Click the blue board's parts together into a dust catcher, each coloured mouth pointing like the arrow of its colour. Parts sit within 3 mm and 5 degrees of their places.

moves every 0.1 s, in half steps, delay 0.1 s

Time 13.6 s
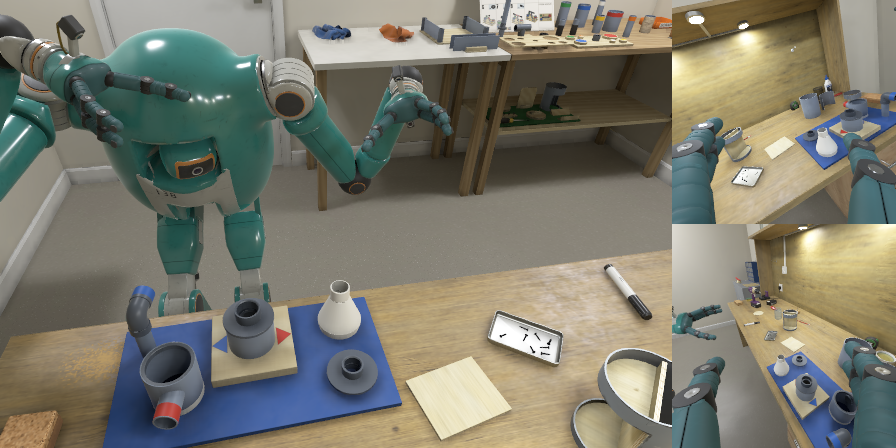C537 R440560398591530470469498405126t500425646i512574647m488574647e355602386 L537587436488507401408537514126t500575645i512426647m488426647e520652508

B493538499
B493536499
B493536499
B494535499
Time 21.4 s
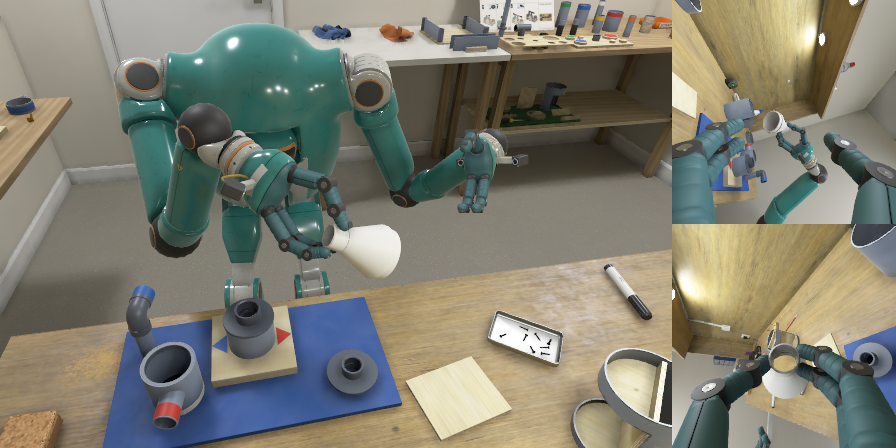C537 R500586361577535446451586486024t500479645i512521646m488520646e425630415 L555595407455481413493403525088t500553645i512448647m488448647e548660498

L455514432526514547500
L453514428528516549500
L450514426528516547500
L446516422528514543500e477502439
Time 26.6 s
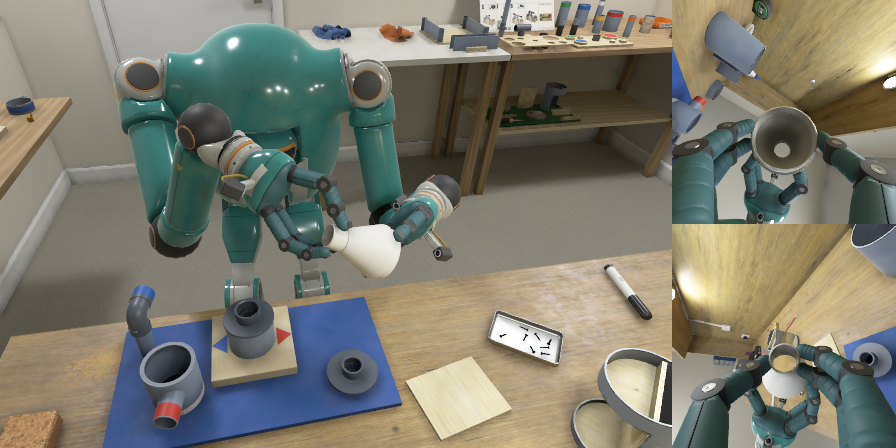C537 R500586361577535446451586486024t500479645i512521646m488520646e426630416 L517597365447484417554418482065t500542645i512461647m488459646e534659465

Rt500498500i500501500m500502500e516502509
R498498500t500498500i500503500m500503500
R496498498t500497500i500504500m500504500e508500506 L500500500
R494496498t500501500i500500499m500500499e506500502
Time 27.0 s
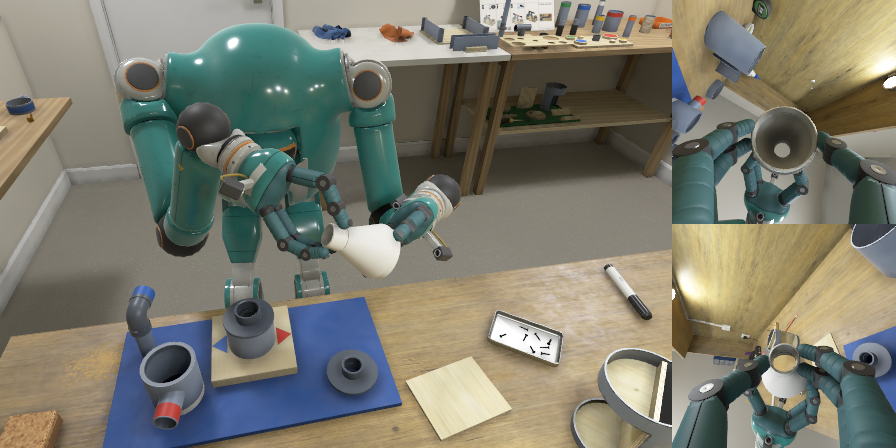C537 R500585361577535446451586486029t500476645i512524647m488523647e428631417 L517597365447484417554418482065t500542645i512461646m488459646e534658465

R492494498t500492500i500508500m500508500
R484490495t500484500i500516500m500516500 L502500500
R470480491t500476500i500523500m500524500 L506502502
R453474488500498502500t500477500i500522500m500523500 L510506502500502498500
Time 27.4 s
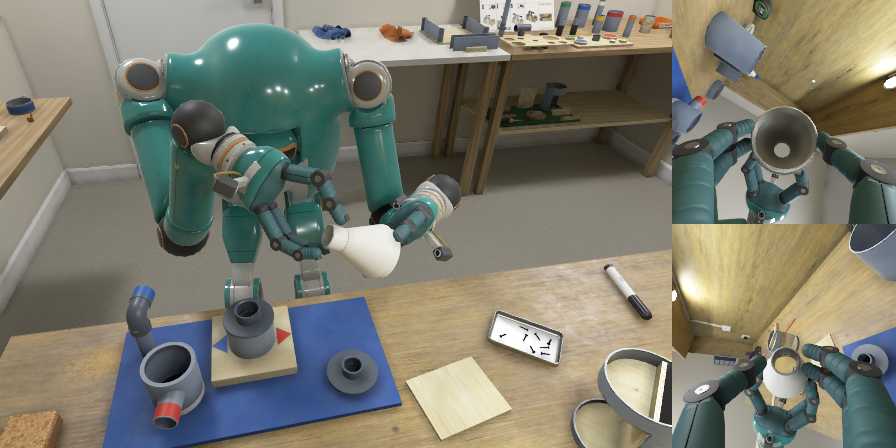C537 R497583360577535446451586486051t500465645i512534647m488533647e428630416 L517597365447484417554418482065t500542645i512461646m488459646e535659465

R437476483499494514500t500485500 L504502500501506488500
R429484475497490528500 L492492496505510476500
R426502469496484540500 L474480493506516464500
R426518467492480548500 L461474490508520456500
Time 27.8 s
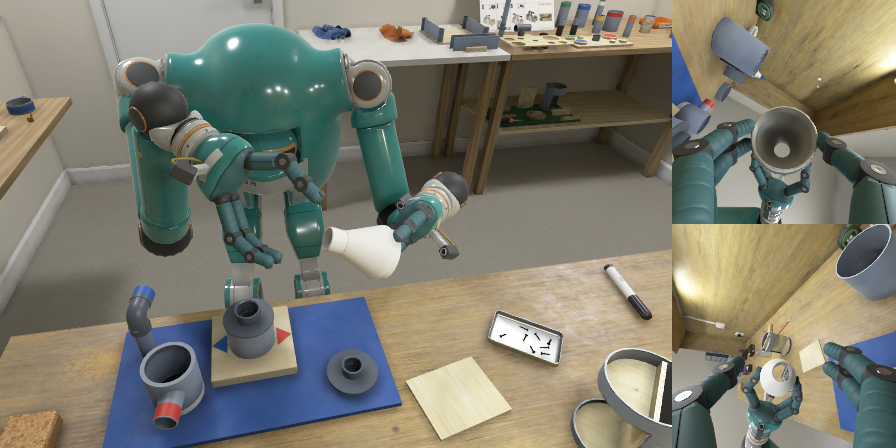C537 R483580356574545449440578482087t500447646i512552647m488552647e419621407 L516596365441493420542412477065t500542645i512461646m488459646e544654460

R426534465490480551500e416454462 L449470488506522452500
R426546463488480551500e390456467 L443468489504522450500
R424556462486480551500e395462479 L437470489502522448500
R428562461484480549500e422478494 L435472489500522448500
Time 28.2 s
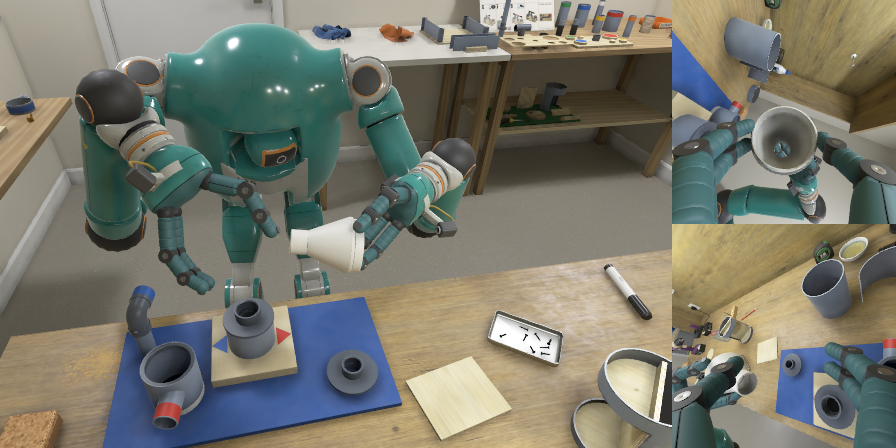C537 R467588348559567455419549466088t500447646i512552647m488552647e398612400 L505591363431519431503404471065t500542645i512461646m488459646e555638444

R432568459482480549500 L435472491498522450500
R434574459480480547500 L436476493496522450500
R440570463484482539500 L436482497494522450500
R446562469487488529500 L438488499492522450500e477424443
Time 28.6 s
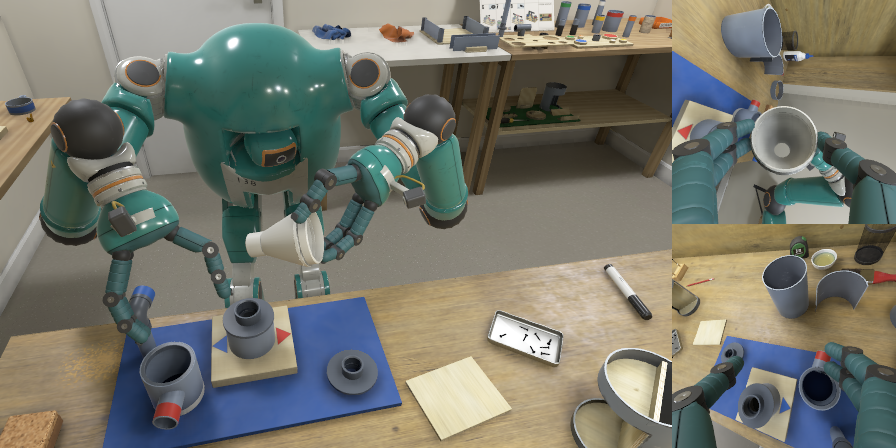C537 R452604340540578452415512449088t500447646i512552647m488552646e386611402 L490586362432545441462411476065t500542645i512461646m488459646e555618429

R463544476491494516500 L442492501488522451500
R477526485 L446498503486522451500
R490512494 L452504504486522451500
R498504500500500500500 L456510508484522453500
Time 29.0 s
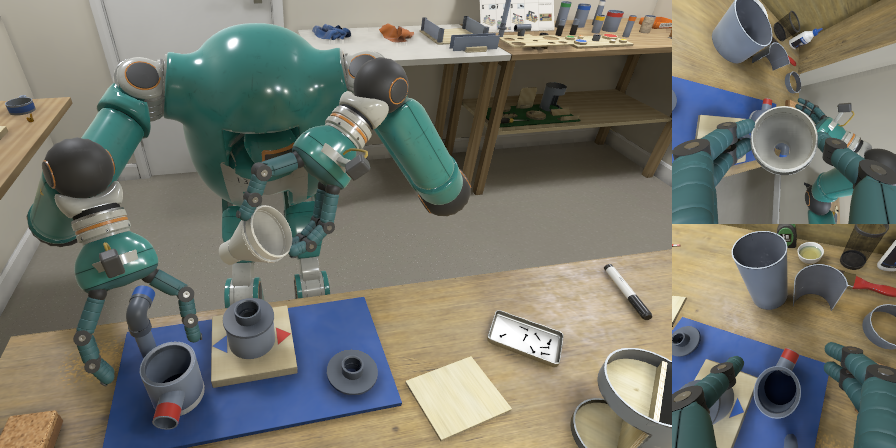C537 R444612335533580450416501446088t500447646i512552647m488552646e382614404 L478585362444563447428431493065t500542645i512461646m488459646e550604420

L462516510480522455500
L469520512478522455500
L475524513476522455500
L481526513476522455500
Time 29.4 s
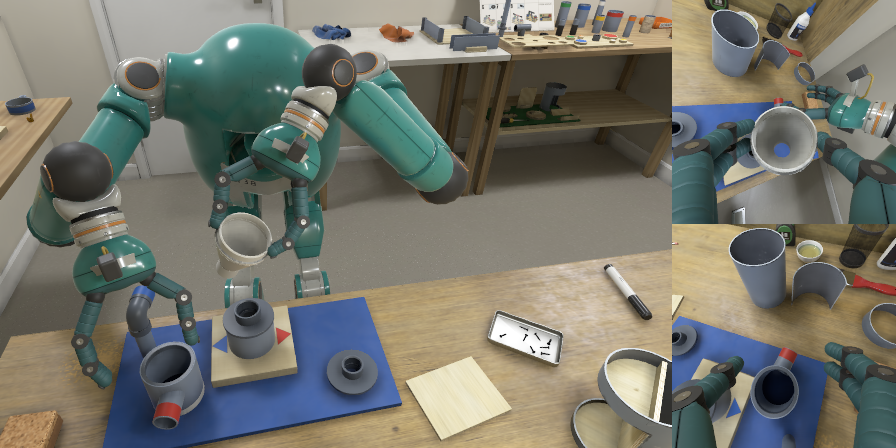C537 R444613335533580450416501445088t500447646i512552647m488552646e382614404 L471590364459572444410460516065t500542645i512461646m488459646e547597416

L487530513474522459500e498494498
L491532512474520463500e500502500
L494540510481514473500
L496542508487510483500
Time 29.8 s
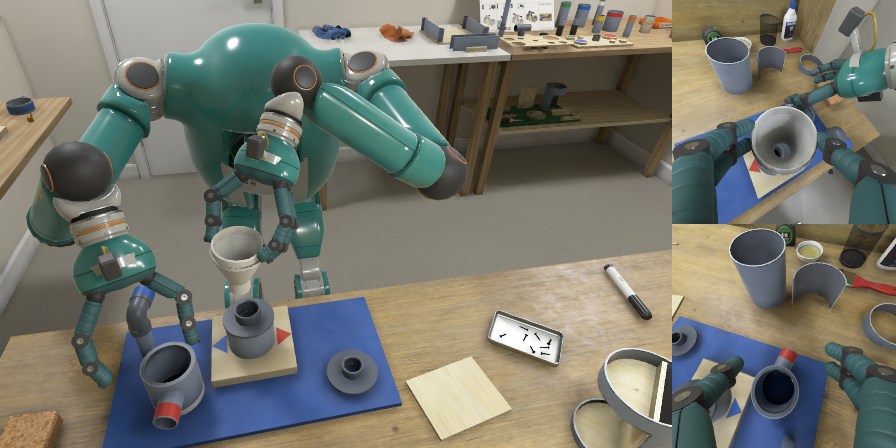C537 R444613335533580450416501445088t500447646i512552647m488552646e382614404 L468597367471571435406493535065t500542645i512461646m488459646e547597416

L498532504
L500520500
L500510500500500500500
hold
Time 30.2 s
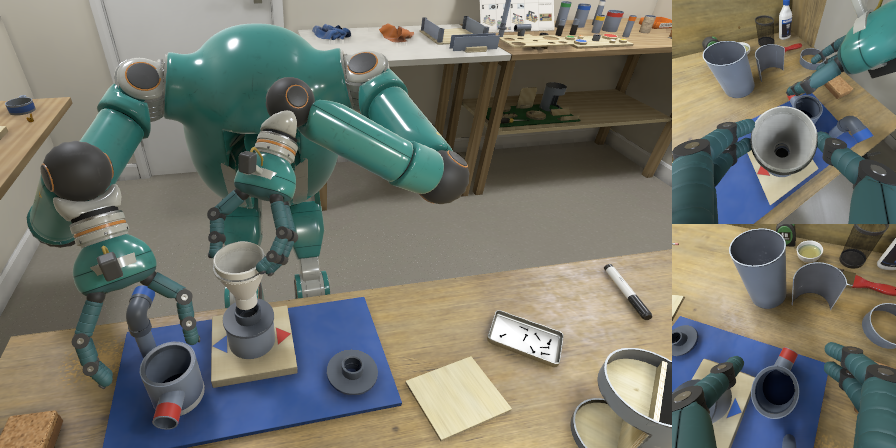C537 R444613335533580450416501445088t500447646i512552647m488552646e382614404 L468603367472569433407499538065t500542645i512461646m488459646e548599417

hold
hold
L500502500
L500506500
L500510500502500502500
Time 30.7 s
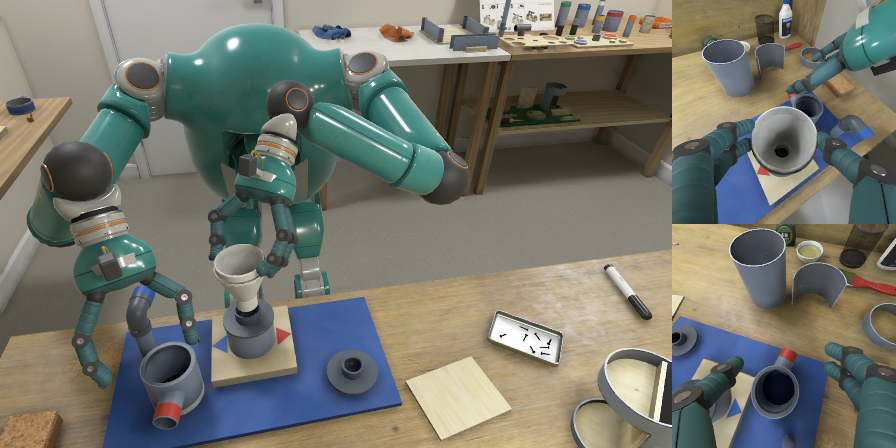C537 R444613335533580450416501445088t500447646i512552647m488552646e382614404 L468604367472569433407499538065t500542645i512461646m488459646e548600418

L500510500
L500510500
L500512500
L500512500
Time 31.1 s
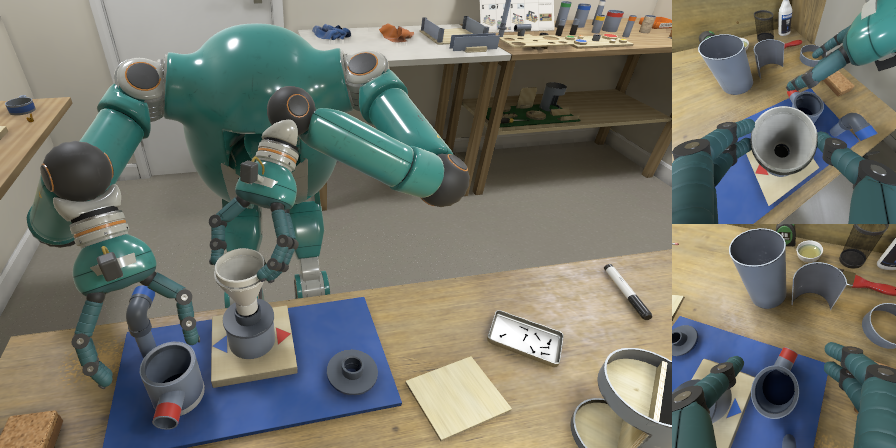C537 R444613335533580450416501445088t500447646i512552647m488552646e382614404 L468606367472570434407498538065t500542645i512461646m488459646e549601418

L500508500
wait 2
Lt500482497i500514498
L500502500t500472494i500522496m500522497
L500508500t500465490i500527494m500528494
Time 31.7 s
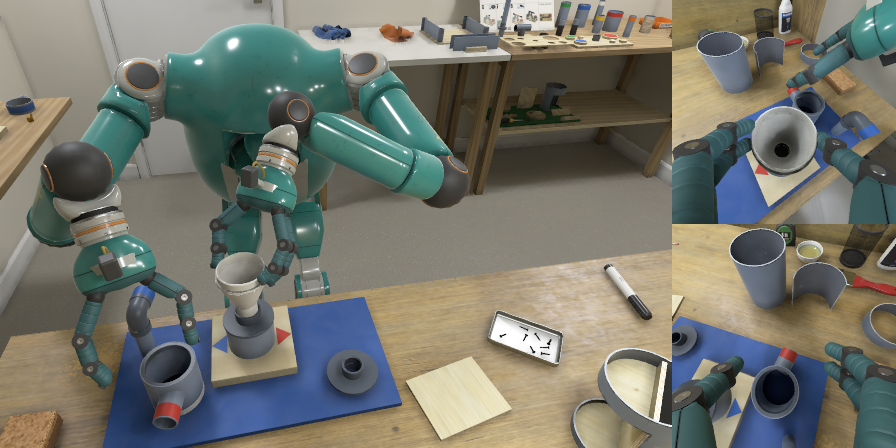C537 R444613335533580450416501445088t500447646i512552647m488552646e382614404 L468607367472570434407498538064t500541645i512461646m488459646e549602418

L500512500i500528494
L500512500t500464489m500529494
L500512502t500465490i500528493
L500512502
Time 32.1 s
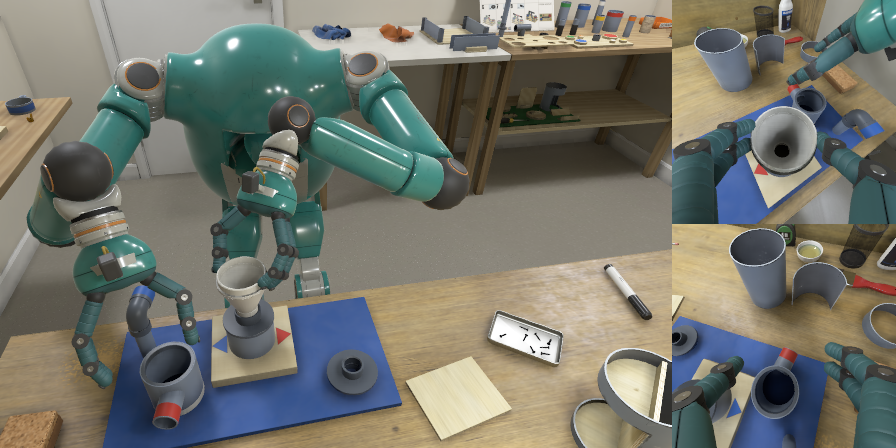C537 R444613335533580450416501445088t500447646i512552647m488552646e382614404 L468610368472570434407498538063t500541645i512461646m488459646e549604419

L502512500
L502516500
R500500498 L502520500
L502526500
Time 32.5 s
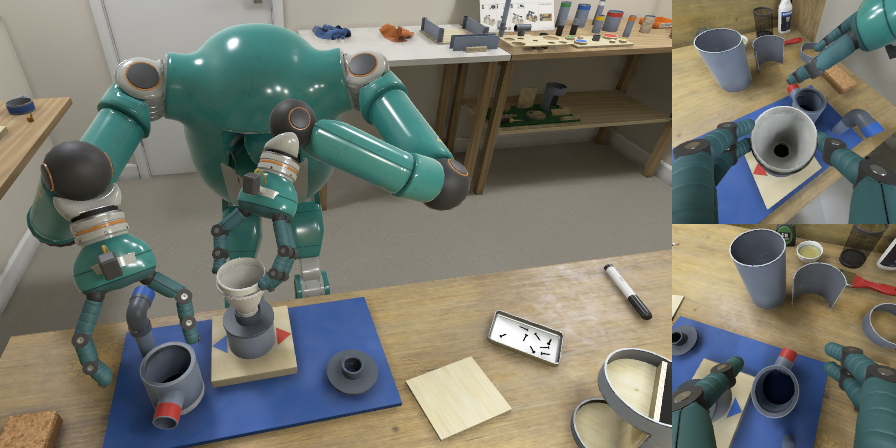C537 R444612335533580450416501446088t500447646i512552647m488552646e382614404 L468610368471568433407498538063t500541645i512461646m488460646e550604420

L502530498
L502534498
L502536500
L500542500
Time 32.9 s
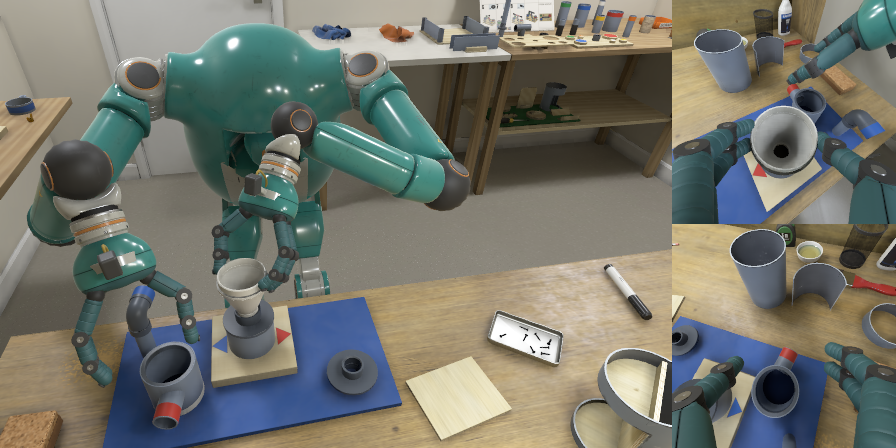C537 R444612335533580450416501445088t500447646i512552647m488552646e382614403 L468610368470567432407497538063t500541645i512461646m488460646e551605420

L500502496500500500500
hold
hold
hold
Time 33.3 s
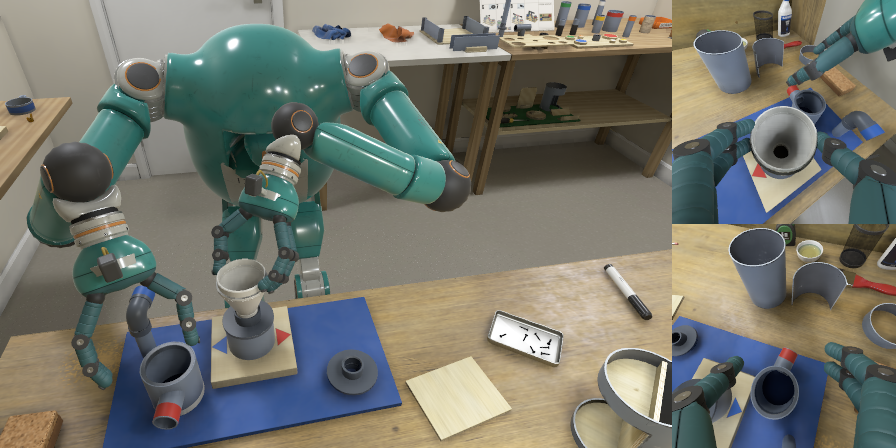C537 R444613335533580450416501445088t500447646i512552647m488552646e382614403 L468610367470567432407497538063t500540645i512461646m488460646e551605420

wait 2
L500502502t500476495i500519497m500519497
Lt500494500i500505500m500505500
L500500502t500501500i500499500m500499500
R500504502 Lt500502500i500498500m500498500
R499514514 L500498502t500503500i500497500m500497500
R497524528 L500494502t500505500i500495500m500495500
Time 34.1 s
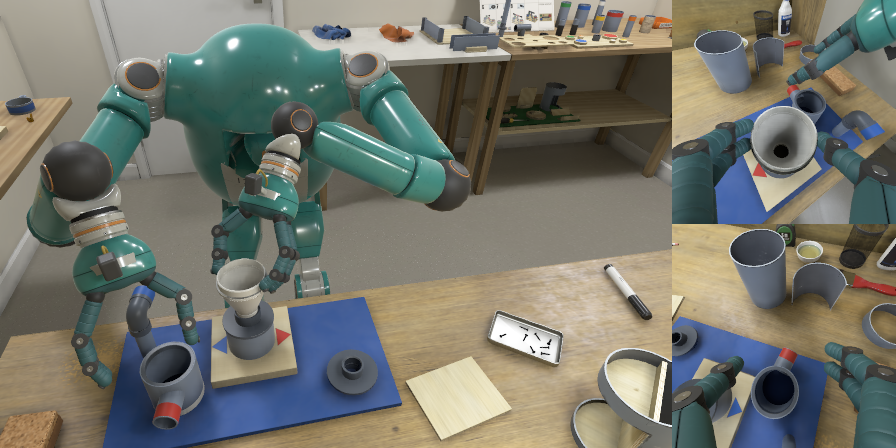C537 R444613335533580450416501445088t500447646i512552647m488552646e382615404 L468610367470567432407497538068t500543645i512459646m488457646e551605420

R496540540 L502486504t500511500i500489500m500490500
R494550544 L502478506t500509500m500492500
R496556532 L504464508t500505500i500494500m500495500
R499554514t500504500i500496500m500496500 L509452512502502500500m500499500
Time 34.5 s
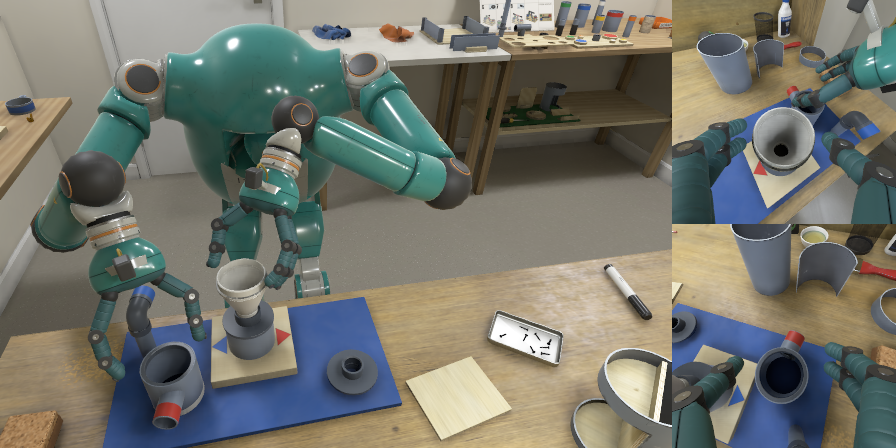C537 R443622344533580449416501446088t500447646i512552647m488552646e377624410 L468606369470567432408497538087t500553645i512449647m488448647e550602419

R500548504t500506500i500497500 L519454513508510496500
R500542500t500503500 L535464510516522491500t500492500i500504500m500504500
R500532500t500504500i500497500m500497500 L554482501523532487500t500486500i500512500m500512500
R500520500t500509500i500493500m500493500 L572502493527540483500t500488500i500512500m500512500
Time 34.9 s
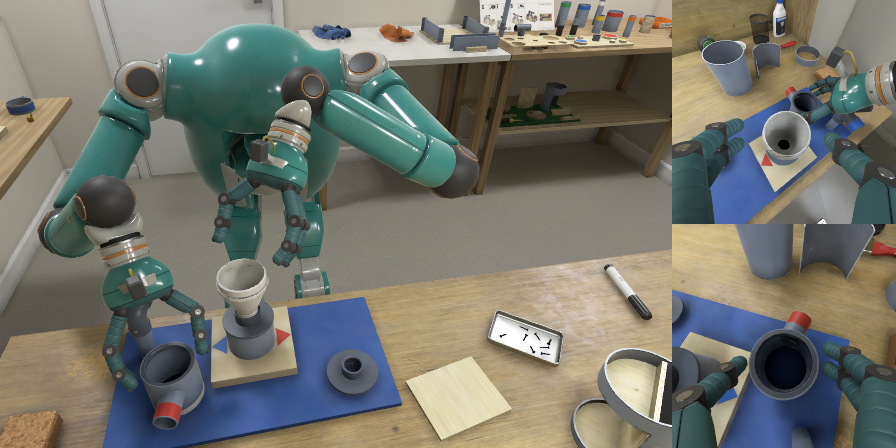C537 R443632345534580450416501445081t500451646i512550647m488549646e376629414 L474598371466574442412498548082t500549645i512450647m488450647e556594420

R500510500t500502500i500495500m500495500 L583524480525544481500i500512500m500512500e539494522
Rt500501500i500495500m500495500 L587542468523544481500t500497500i500512500m500512500
Rt500494500i500495500m500499500 L584558458521542479500t500496500i500505500m500505500
Ri500495500 L578568452519540477500t500496500i500505500m500505500
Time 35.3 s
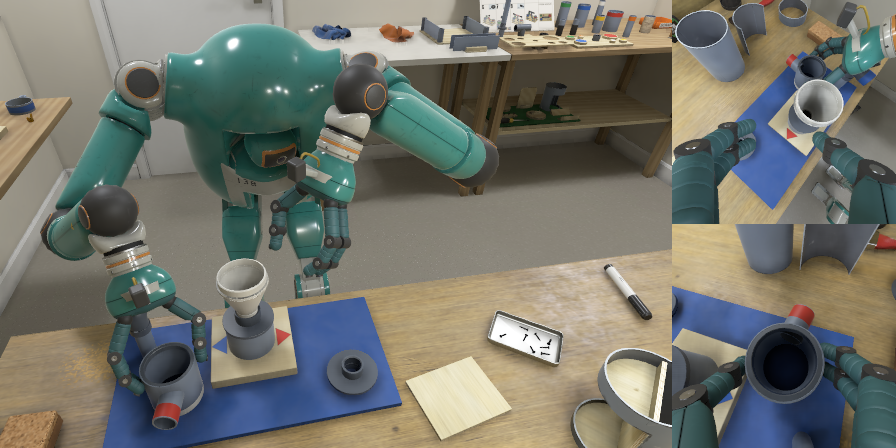C537 R443634345533580450416501446072t500454646i512544647m488544646e376629414 L492604366463587468432498573057t500539645i512465647m488465647e563593424

Ri500495500m500501500 L566574449517538475500t500495500i500503500m500503500
Ri500495500 L556576449513538473500t500495500
Ri500495500 L542576458509532478500t500498500
Ri500499500 L527568471507522484500t500493499i500507499m500506499
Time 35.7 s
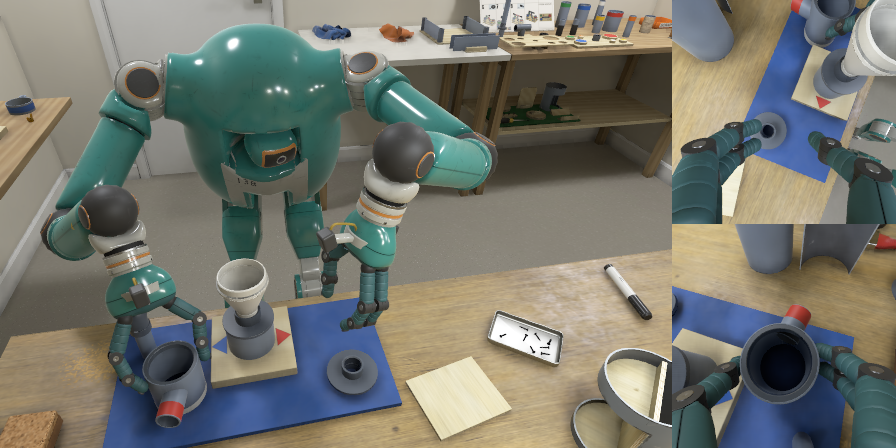C537 R443634345533580450416501446074t500450646i512539647m488544646e376629414 L505621356473596488455498589049t500534645i512468647m488468647e558593421

Rt500509500i500496499m500495500 L513550483504512490500t500497500i500502500m500502500
Rt500516499i500491498m500490499 L504532494t500499500i500499500m500499500
Rt500520498i500487498m500486499 L500516500m500498500
Ri500484498 Lt500502500
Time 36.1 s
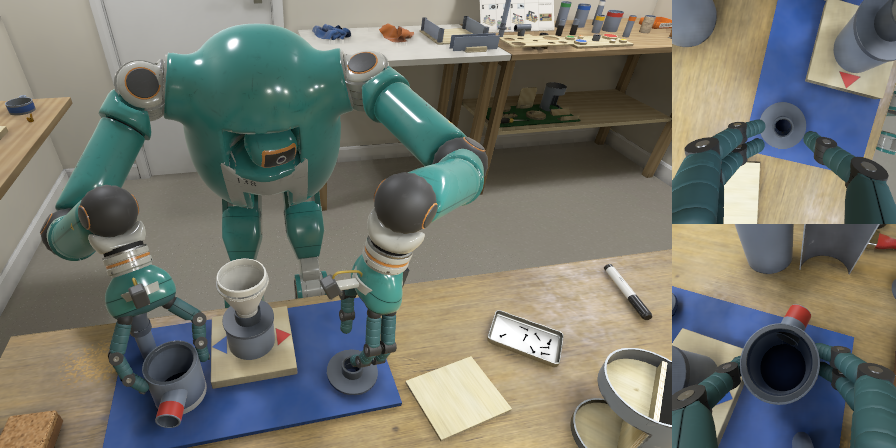C537 R443634345533580450416501446069t500454645i512539646m488540646e376629414 L508630353478597493462498593044t500531645i512471647m488470646e556595420

Rt500518498i500482497m500487499 L500500500
hold
Rm500488499
hold
R500498500
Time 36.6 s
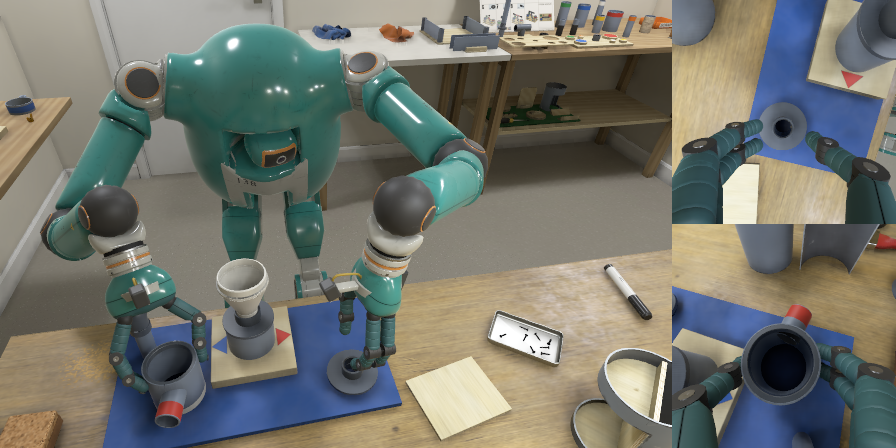C537 R443634345533580450416501446068t500454645i512539646m488540646e376629414 L508631353478597492462498592046t500532645i512469647m488469646e556595420

R500482500
R500462500500498500500
R496436502500484500500
R490418506500466500500
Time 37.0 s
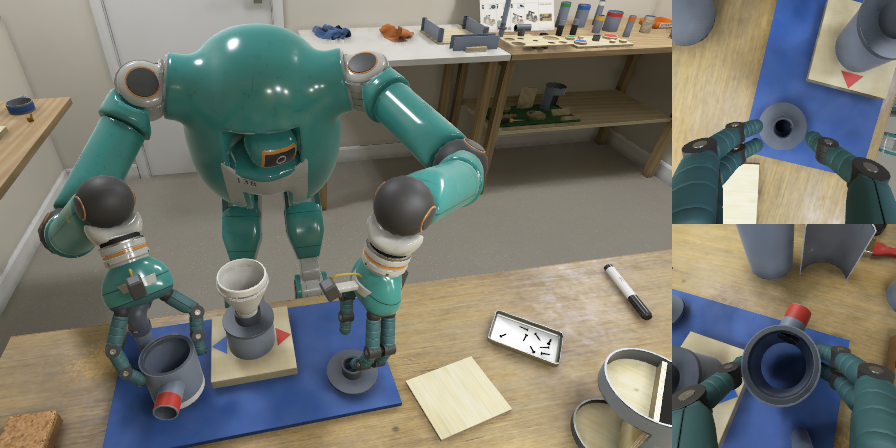C537 R443626345536580451419501441067t500454645i512538646m488540646e376625411 L508631353478597492462498592046t500532645i512469647m488469646e556595420

R490410510500454500500
R493412512500446500500
R499410516500442498500e485426471
R505412518500442498500e483414473
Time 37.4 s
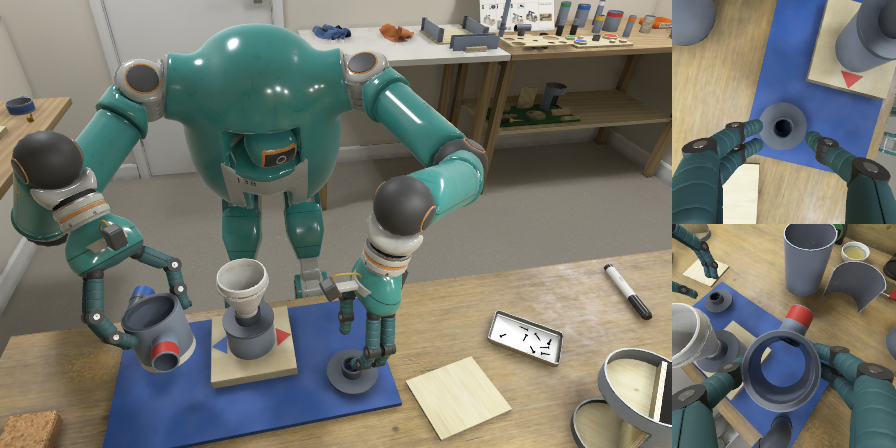C537 R442607348552580468447500415067t500454645i512537646m488540646e373612405 L508631353478597493462498592046t500532645i512469647m488469646e556595420

R511416521500444500500e491410474
R519422523500444500500e503412476
R527434525502444500500e513416477
R535442526500442500500e519418481
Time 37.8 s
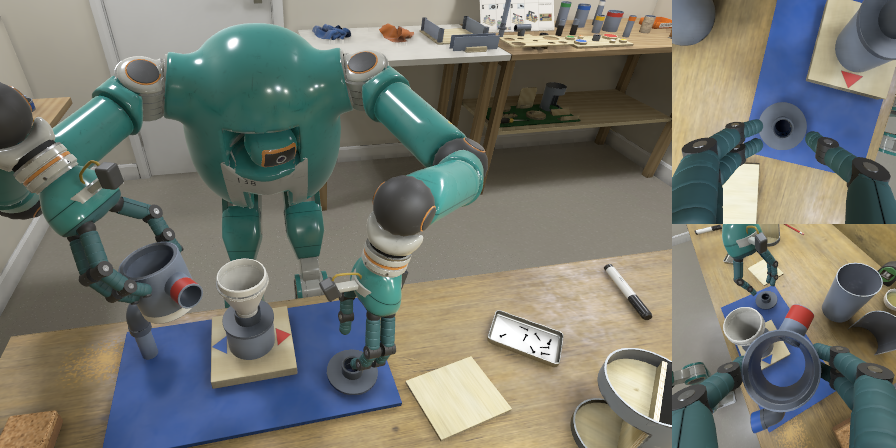C537 R446590354560580493487501401067t500454645i512537646m488540646e374593400 L508631353478597493462498592046t500532645i512469647m488469646e556594420

R543456526500442500500e533428482
R549466524500444500500e547436484
R553482523500444500500e555446485
R555492523500444498500e559448487
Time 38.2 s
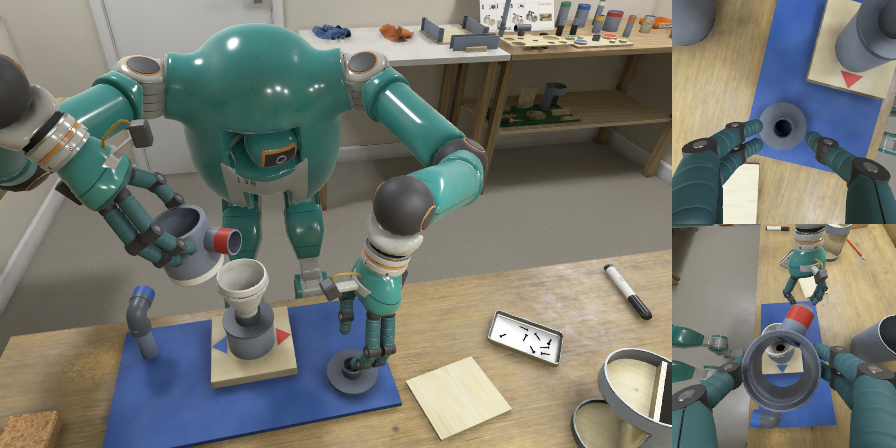C537 R456582360557580518530500405067t500454645i512537646m488540646e383578396 L508630353478597492462499592046t500532645i512469647m488469646e556594420

R551502520500446498500e566454489
R545508516498450500500e564460495
R535524510498462500500e554484495
R524534507498474500500e536502496
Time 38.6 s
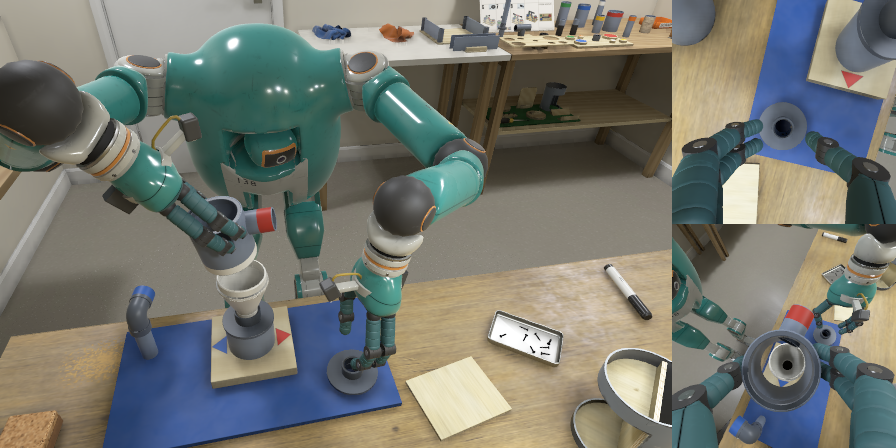C537 R466585364547580537562500422067t500454645i512537646m488540646e396571395 L508631353478597493462498592046t500532645i512469647m488469646e556595420

R512532503500488500500
R504524502500496500500
R500512500
hold
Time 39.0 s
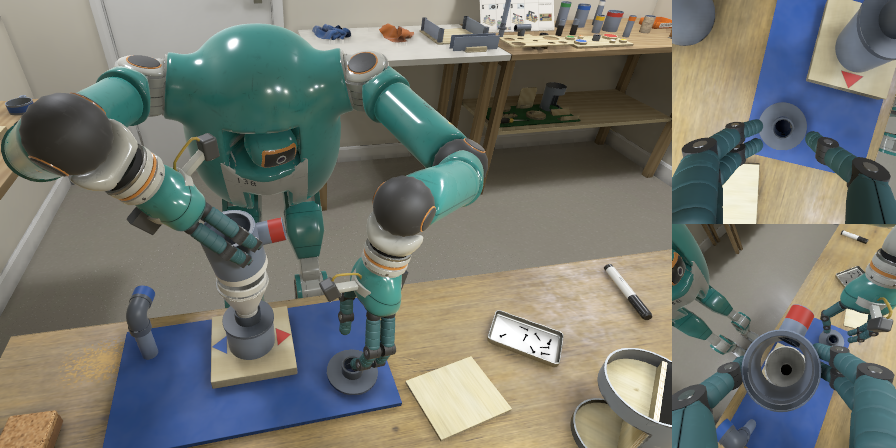C537 R468590365544580540567500426067t500454645i512537646m488540646e398573394 L508631353478597492462498592046t500532645i512469647m488469646e556595420

hold
R502496500496500504500
R504494502492500508500
R508490504487500513500e506472502
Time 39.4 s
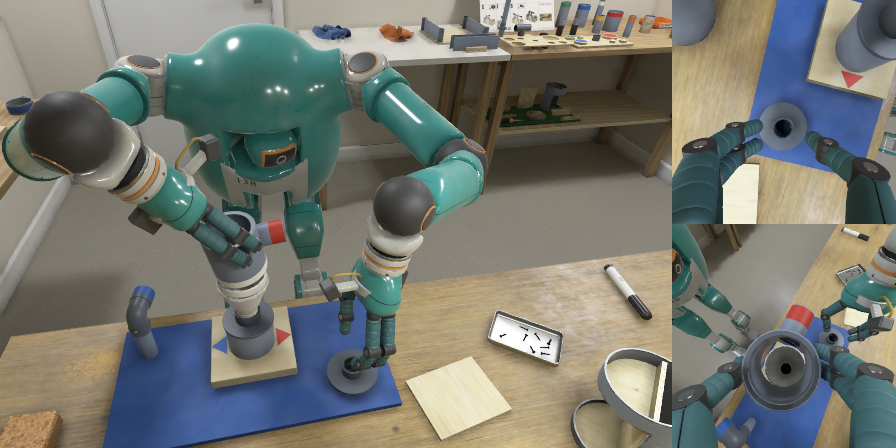C537 R468590365542583538567500426067t500454645i512537646m488540646e399572395 L508631353478597492462499592046t500532645i512469647m488469646e556595420

R508490504483498515500e504464504
R506496504487498513500e504478504
R502504502492500508500
R502506500
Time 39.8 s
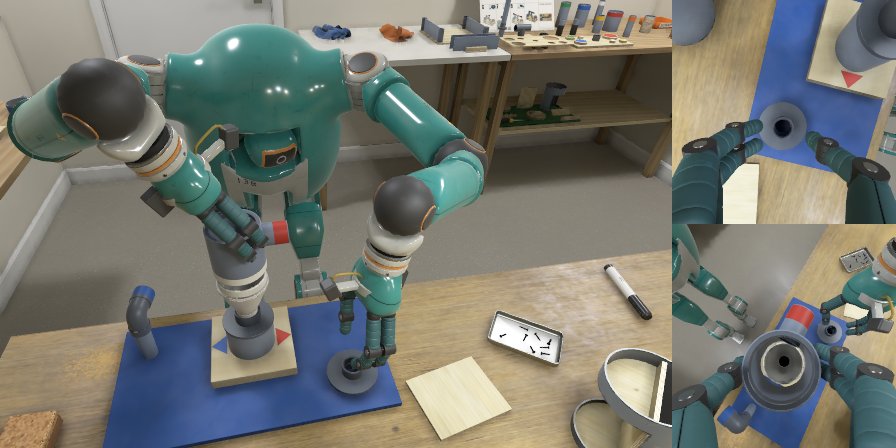C537 R469589365534589530568499426067t500454645i512537646m488540646e400567395 L508631353478597492462499592046t500532645i512469647m488469646e556595420

R500502500
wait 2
R500500500
R500504500
R500510500500498500500t500518498i500485498m500487498
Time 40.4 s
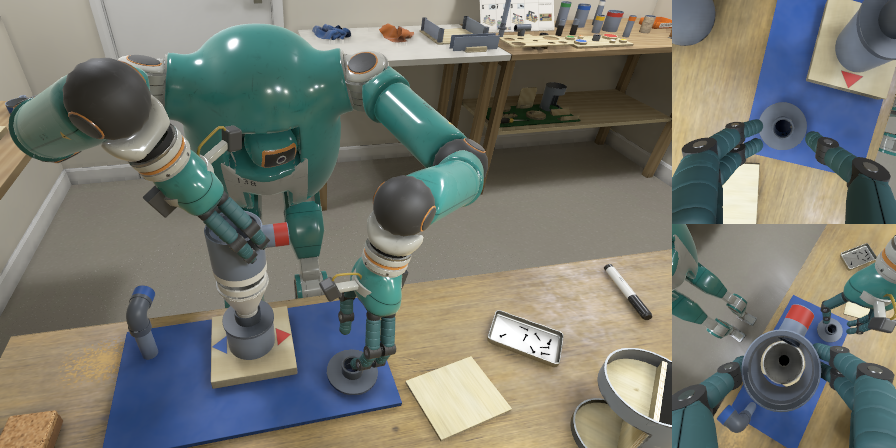C537 R469590365534589529567499426067t500454645i512537646m488540646e399568395 L508631353478597492462498592046t500532645i512469647m488469646e556595420

R500512500
R500512500
R500510500
R500510500
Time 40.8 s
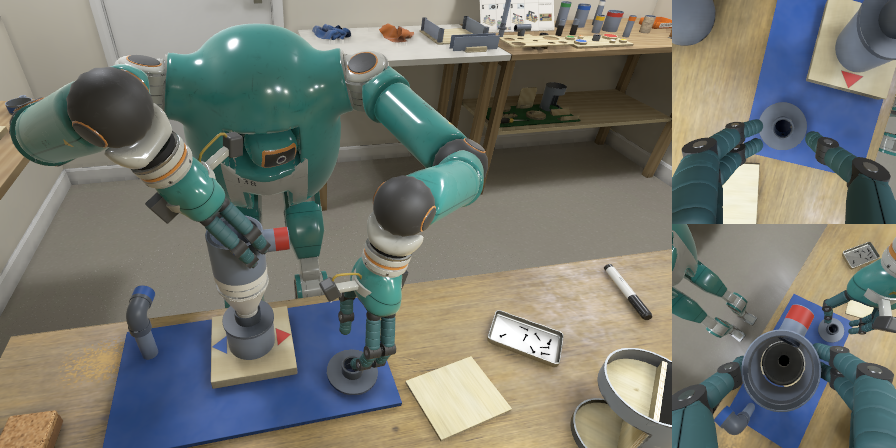C537 R469592365533589530568499427067t500454645i512537646m488540646e399569395 L508631353478597492462498592046t500532645i512469647m488469646e556595420

R500510502
hold
hold
Rt500519498i500484498
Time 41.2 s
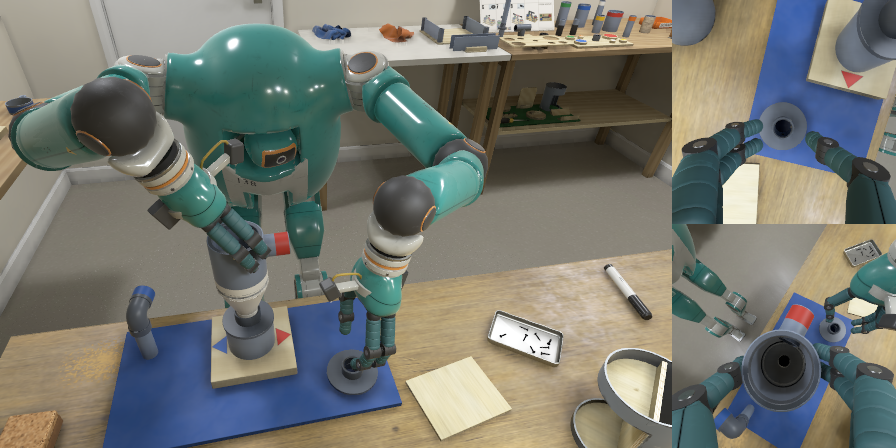C537 R469594365533589530568499427067t500454645i512537646m488540646e398570395 L508631353478597492462498592046t500532645i512469647m488469646e556595420

R500504500t500531494i500475495m500478496
R500508500t500541489i500468492m500470493
R500510500t500541488i500468491
R500512500t500542488i500466491m500469492
R500514498
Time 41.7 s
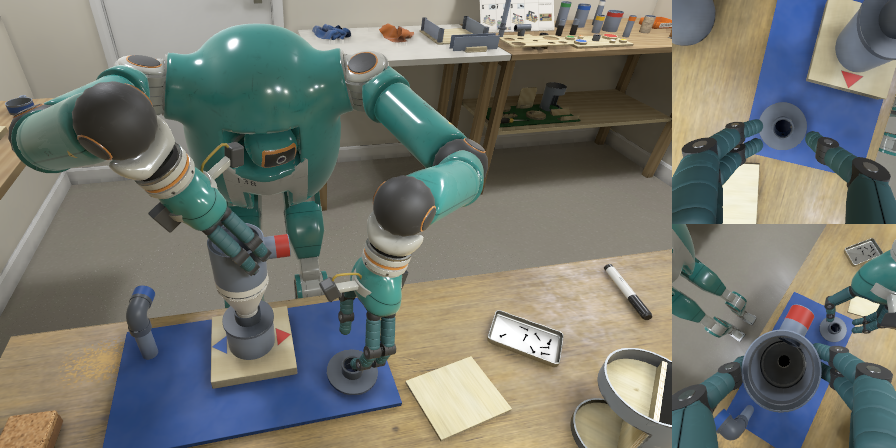C537 R469595365534589530568499427065t500456645i512537646m488539646e398571395 L508631353478597492462499592046t500532645i512469647m488469646e556595420

R500518498m500468492
R500522498
R500526498500502502500
R500530498i500467491m500469493
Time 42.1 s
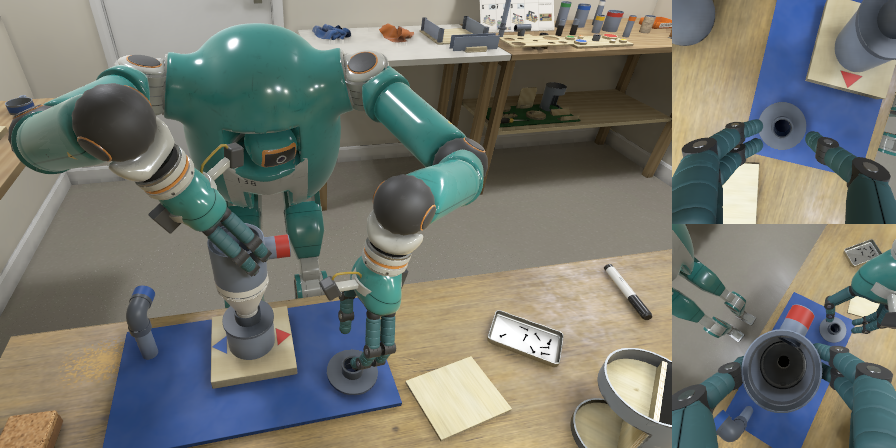C537 R469595366534589529568498427065t500456645i512537646m488539646e397572395 L508630353478597492462499592046t500532645i512469647m488469646e556595420

R500534498
R500538498
R500500498500500502500
hold
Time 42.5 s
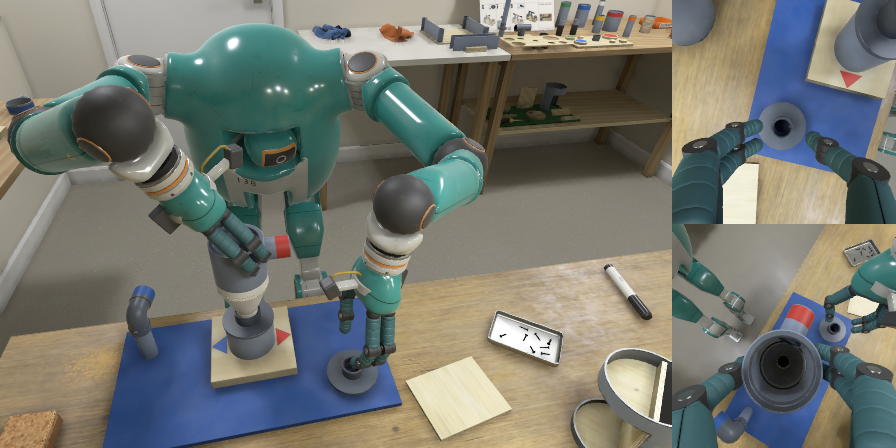C537 R469596366535589529568498427065t500456645i512537646m488540646e398571395 L508630353478597492462499592046t500532645i512469647m488469646e556595420

R502504498
hold
hold
hold
